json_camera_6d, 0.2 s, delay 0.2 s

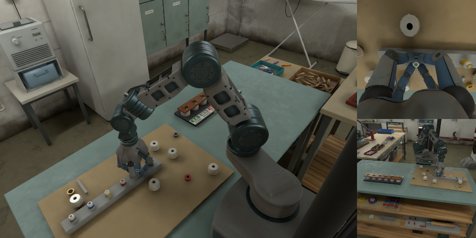R -157 195 892, 4 77 64, -100 4 2, 18, tips 0 -20 156, 17 0 156, 0 17 156, -18 0 156. Base. Camera 771, -4 -77 -64
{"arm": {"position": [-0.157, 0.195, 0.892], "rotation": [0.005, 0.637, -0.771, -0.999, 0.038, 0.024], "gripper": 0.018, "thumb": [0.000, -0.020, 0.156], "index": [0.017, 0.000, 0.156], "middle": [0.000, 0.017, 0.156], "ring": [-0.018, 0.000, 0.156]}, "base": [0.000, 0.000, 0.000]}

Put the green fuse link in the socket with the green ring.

{"arm": {"position": [-0.159, 0.172, 0.874], "rotation": [0.005, 0.637, -0.771, -0.999, 0.038, 0.024], "gripper": 0.000, "thumb": [0.000, -0.012, 0.153], "index": [0.003, 0.000, 0.149], "middle": [0.000, 0.005, 0.149], "ring": [-0.004, 0.000, 0.149]}, "base": [0.000, 0.000, 0.000]}
